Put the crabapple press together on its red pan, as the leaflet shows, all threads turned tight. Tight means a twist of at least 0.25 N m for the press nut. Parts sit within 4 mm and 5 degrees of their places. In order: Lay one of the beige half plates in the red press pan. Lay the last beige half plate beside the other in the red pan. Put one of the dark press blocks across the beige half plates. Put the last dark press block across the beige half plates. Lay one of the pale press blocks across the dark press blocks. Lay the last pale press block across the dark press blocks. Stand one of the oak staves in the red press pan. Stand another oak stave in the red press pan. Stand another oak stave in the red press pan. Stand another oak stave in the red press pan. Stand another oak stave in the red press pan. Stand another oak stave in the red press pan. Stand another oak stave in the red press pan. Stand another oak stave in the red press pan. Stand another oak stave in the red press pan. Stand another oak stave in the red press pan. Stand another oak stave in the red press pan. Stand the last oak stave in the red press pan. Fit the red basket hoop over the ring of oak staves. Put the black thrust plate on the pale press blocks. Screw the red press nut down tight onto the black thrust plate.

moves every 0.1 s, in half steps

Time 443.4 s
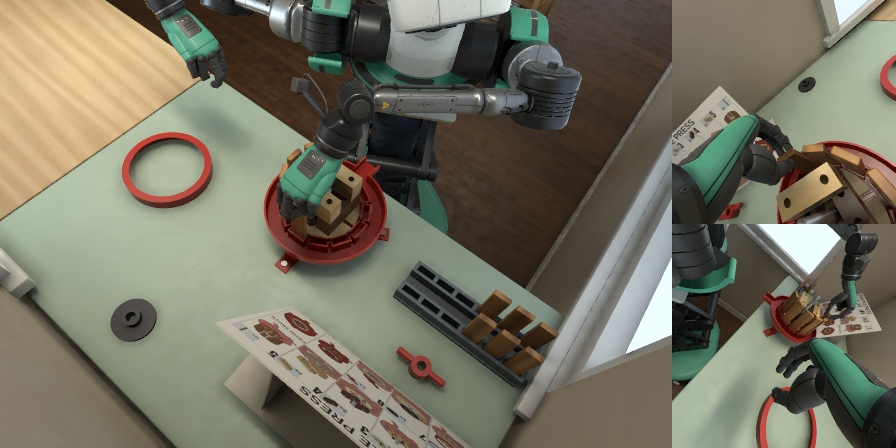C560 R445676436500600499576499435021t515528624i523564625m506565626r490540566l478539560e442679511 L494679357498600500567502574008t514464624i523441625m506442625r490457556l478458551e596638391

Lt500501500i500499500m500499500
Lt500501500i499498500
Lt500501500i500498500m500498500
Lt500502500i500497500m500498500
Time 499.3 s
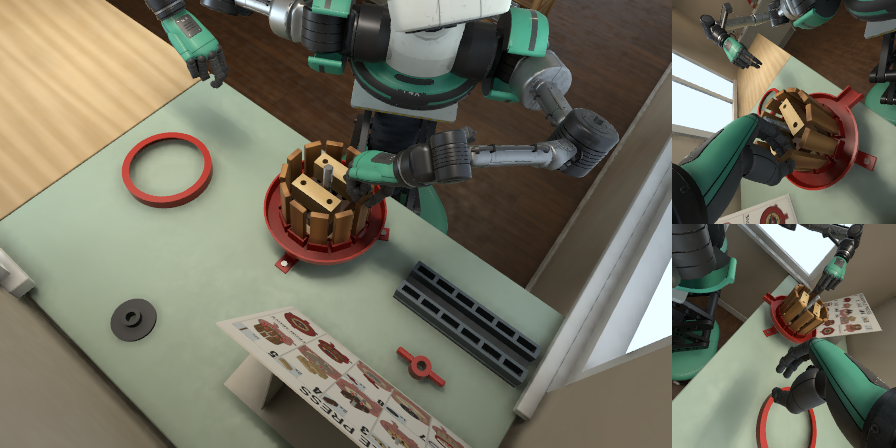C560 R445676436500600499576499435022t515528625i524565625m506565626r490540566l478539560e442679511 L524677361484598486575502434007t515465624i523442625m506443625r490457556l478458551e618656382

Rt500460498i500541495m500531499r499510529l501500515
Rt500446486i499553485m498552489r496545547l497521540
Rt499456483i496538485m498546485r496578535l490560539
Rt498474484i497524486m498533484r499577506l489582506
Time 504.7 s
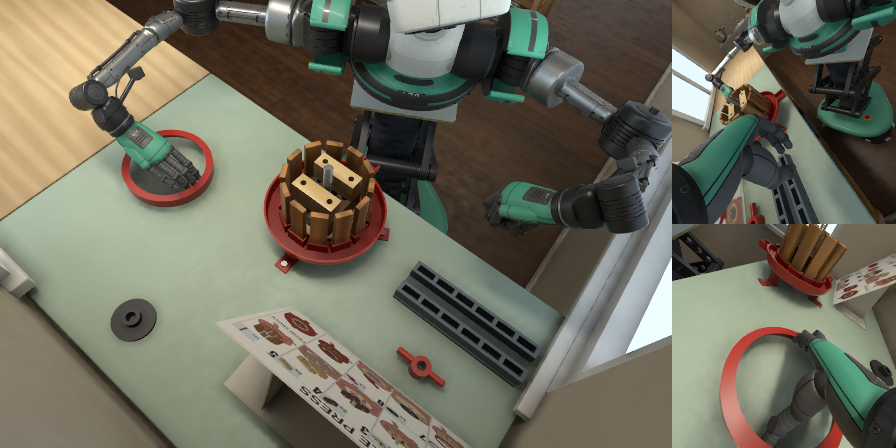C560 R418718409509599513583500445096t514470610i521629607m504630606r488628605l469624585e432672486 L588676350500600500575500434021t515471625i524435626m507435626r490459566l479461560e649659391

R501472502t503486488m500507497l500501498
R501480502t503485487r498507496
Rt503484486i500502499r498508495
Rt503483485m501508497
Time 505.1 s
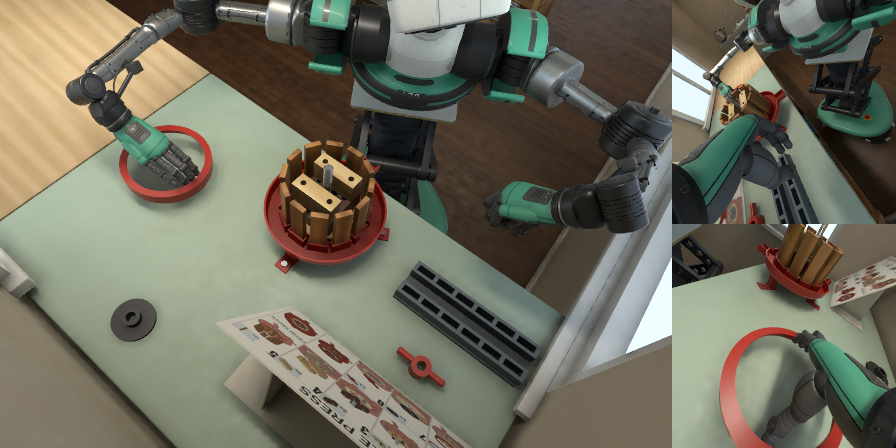C560 R418715409509599513583500445096t514470610i521629607m504630607r488628606l470623586e432672486 L588676350500600500575500434021t515471625i524435626m507435626r490459566l479461560e649659391

R502496499t503482484r498509494
Rt503481483r497509493
Rt504481482r497510493
Rt504480481i500504497r497511492
Rt504479481r497512491
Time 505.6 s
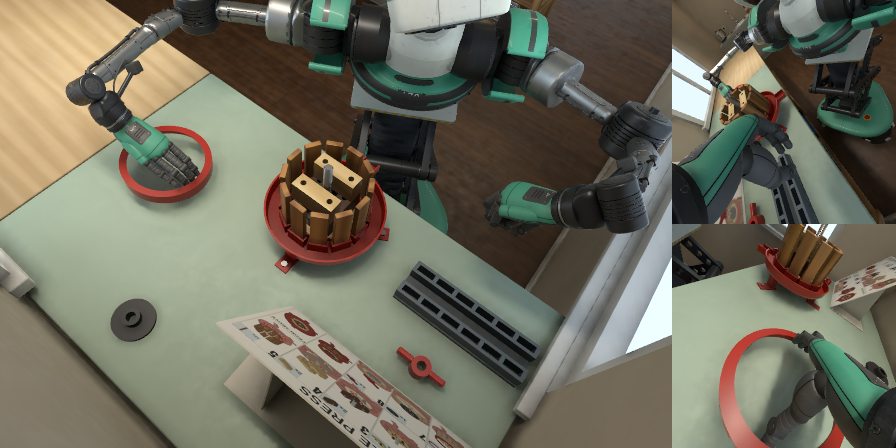C560 R418715409509599513583500445096t515469610i521628608m504629609r489627607l470623586e432672485 L588676350500600500575500434021t515471625i524435626m507435626r490459566l479461560e649659391

Rt504478479m501510495r496513491
Ri501505496r496513490
R503492501t505477477r496514489
R516470495502502499500t505476476r496515489
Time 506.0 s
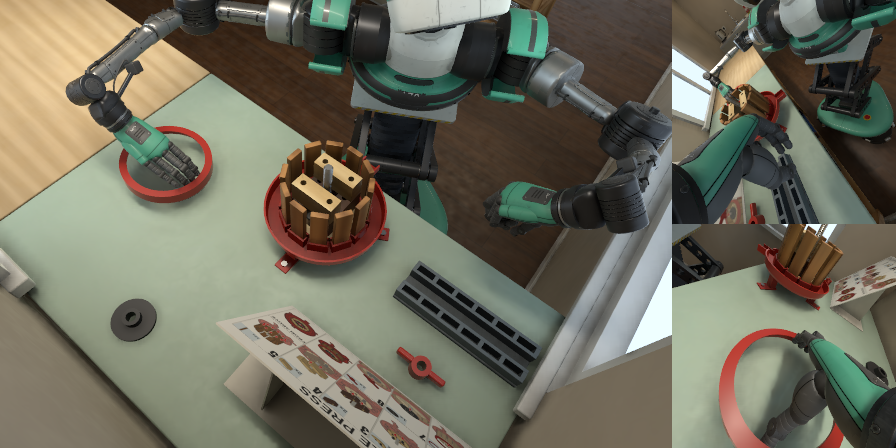C560 R418715409509599513583500445096t514469610i521628608m504629609r489627607l470623586e432672486 L588676350500600500575500434021t515471625i524435626m507435626r490459566l479461560e649659391

R533444488t505476475m501511495r495515488
R557424478502502496500t505475474i501506496m501511494r495516487
R577416472501502494500t505475473
R585414470502504492500r495517486
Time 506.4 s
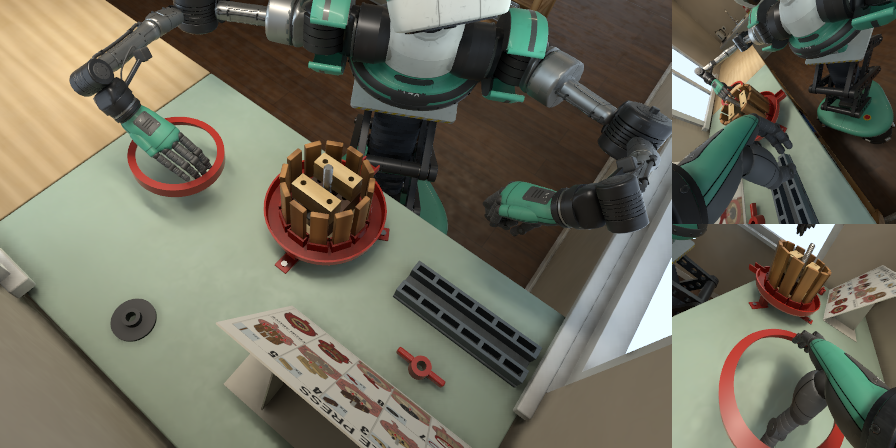C560 R430701405511598514582499443096t515469611i521628608m504629609r489627607l470623586e432671484 L588676350500600500575500434021t515471625i524435626m507435626r490459566l479461560e649659391

R587414468502504492500i501506495m501511493r494517485
R586414467502504492500i501507495r494518484
R584416468501504494500t506475473m501512493
R585416470501504494500t507475472m501512493r494519484
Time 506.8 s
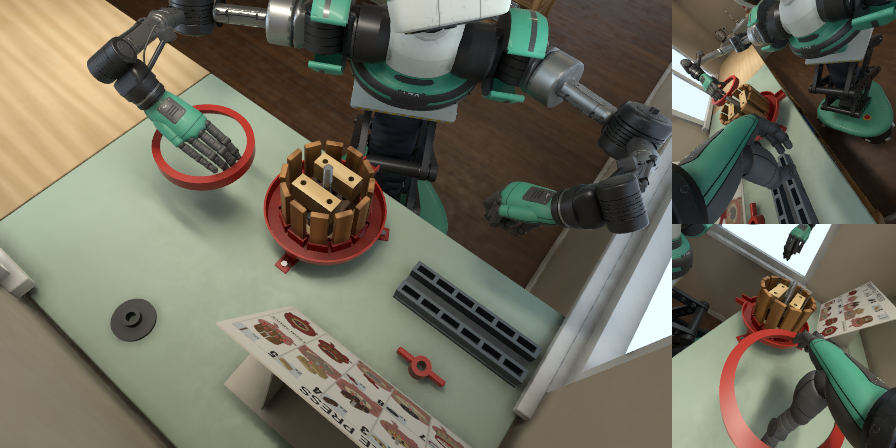C560 R448683398517597516580496441096t514469611i521629607m504630609r488628606l470623586e431668478 L588676350500600500575500434021t515471625i524435626m507435626r490459566l479461560e649659391

R587416468500504496500i501507495r494519483
R591420468499504498500t508474472r493519483e504474450
R594426466499504498500m501512493r493520482e504466450 Le500496500
R602442466497504499500t509474471m501512492e508466450
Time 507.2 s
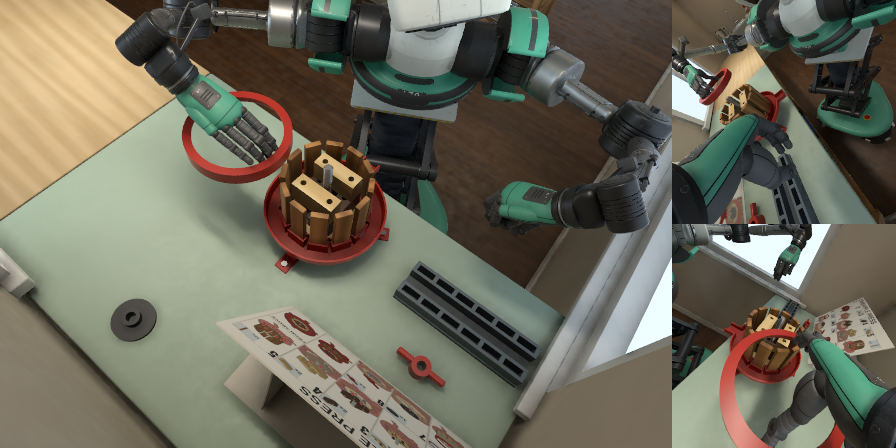C560 R468666390519597515579494439096t514470611i521629607m504630609r488628606l470623586e431663467 L588676350500600500575500434021t515471625i524435626m507435626r490459566l479461560e649658391

R608460464497504502500i501508495r493521481e510472449
R611488462497504502500t509474471e511478450
R611512462497504502500i501508494r492521480e513480454
R607530467t510473470r492521480
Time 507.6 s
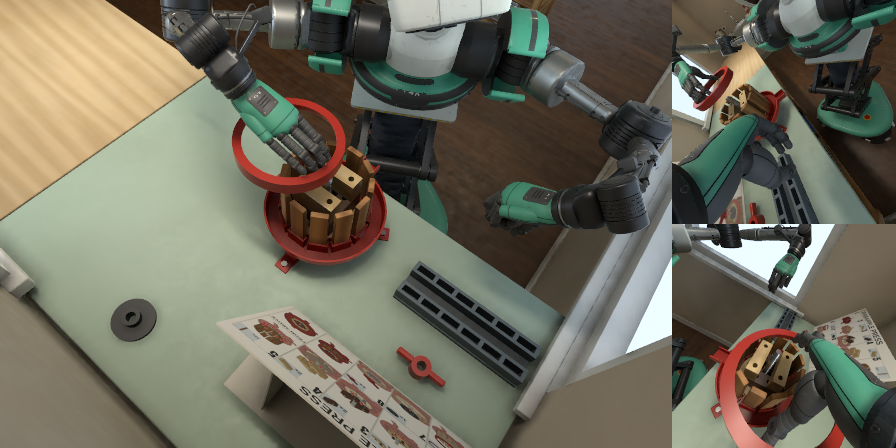C560 R492663382517598514577495436096t514471611i521630608m504631608r488629606l470623586e434657456 L588677350500600500575500434021t515471625i524435626m507435626r490459566l479461560e650659391

R593536471496502500500
R562534482r492521479
R528528492i502507494
R508518497t509472469r492522479
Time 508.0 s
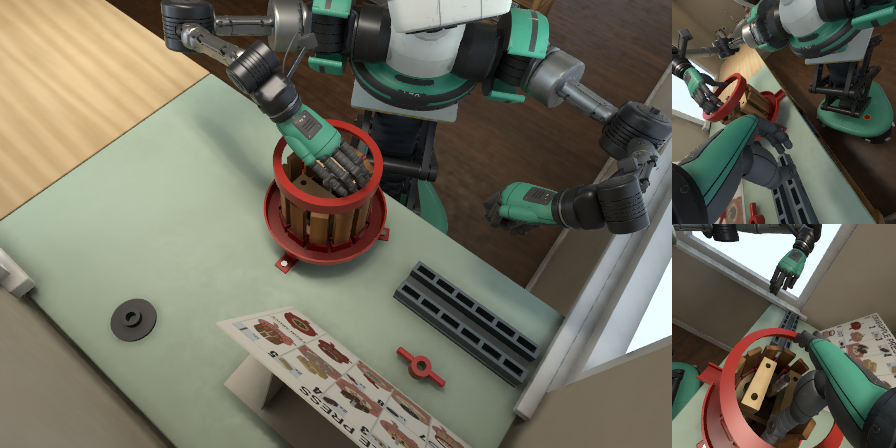C560 R506670378517598512577495436096t515471612i521630607m504631608r488629606l470623585e435657450 L588677350500600500575500434021t515471625i524435626m507435626r490459566l479461560e649659391

R502508499m502510493r492522478
Rt509472468
Rr491522478
Rt510472468i502506495
Rr491523477
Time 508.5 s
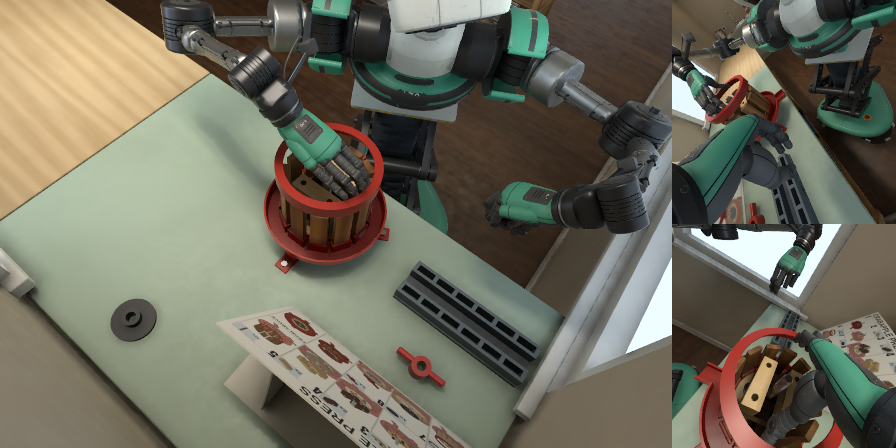C560 R507672377517598512576494436096t515471612i521630606m504631608r488629605l470624585e435657450 L588676350500600500575500434021t515471625i524435626m507435626r490459566l479461560e649659391

hold
Rm502509494
Rt510472467i502506496r490523476
hold
R501498502
R499506503502500499500t511472468m502509495
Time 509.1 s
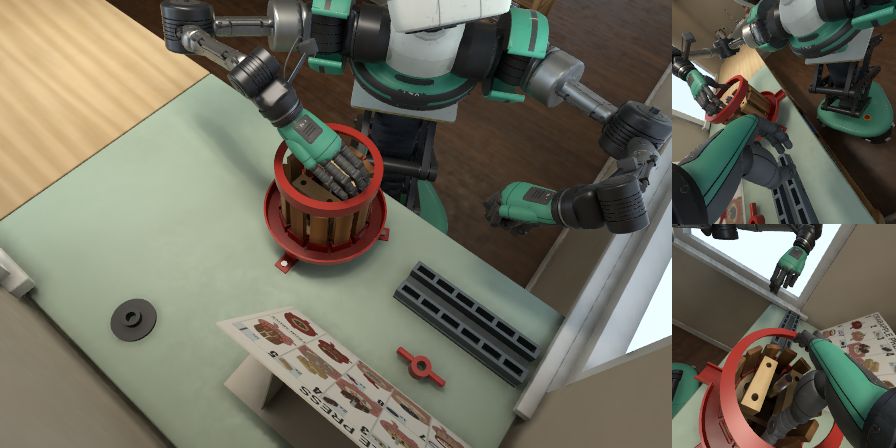C560 R507672377517598512576494436096t515471612i521630606m504631608r488629605l470624585e435657450 L588676350500600500575500434021t515471625i524435626m507435626r490459566l479461560e650659391

R499514503
R499516503503500501500r490524475
R499514503t511472467i502505496m503509495
R501510502t512472467m503508495
